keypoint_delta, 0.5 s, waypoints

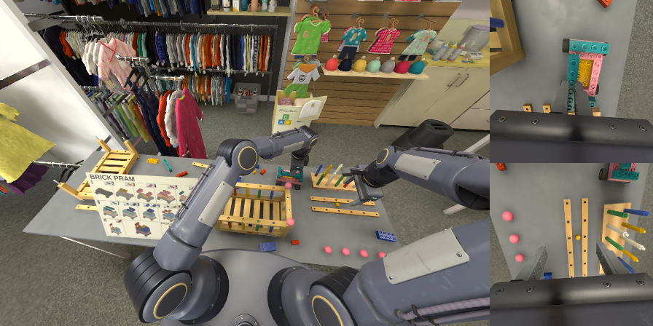R 386 554 306, -1 99 15, 6 -15 99, 76. L 225 655 471, -1 100 0, 22 0 98, 9. Base. Camera 769, 0 78 63, 100 0 0

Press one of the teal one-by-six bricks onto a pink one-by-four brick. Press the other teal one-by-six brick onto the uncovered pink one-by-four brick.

R500500500500500500500500500 L506505498482499496485499513 B500500500
